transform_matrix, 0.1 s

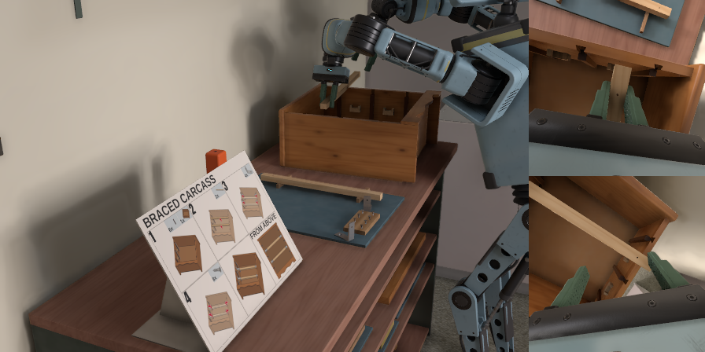R 583 -15 302, 31 15 -94, 86 -47 21, 90. L 538 260 216, -10 36 -93, 96 29 1, 22. Base. Camera -621 1917 750, 61 -70 -36, -76 -65 -2
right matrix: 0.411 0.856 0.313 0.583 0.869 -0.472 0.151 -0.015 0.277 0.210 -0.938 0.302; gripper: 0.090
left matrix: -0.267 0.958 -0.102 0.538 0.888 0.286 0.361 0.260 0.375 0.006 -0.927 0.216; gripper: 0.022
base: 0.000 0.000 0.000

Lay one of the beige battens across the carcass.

right matrix: 0.412 0.856 0.313 0.583 0.868 -0.473 0.150 -0.015 0.276 0.210 -0.938 0.302
left matrix: -0.269 0.958 -0.097 0.536 0.898 0.286 0.335 0.263 0.348 0.003 -0.937 0.202; gripper: 0.000
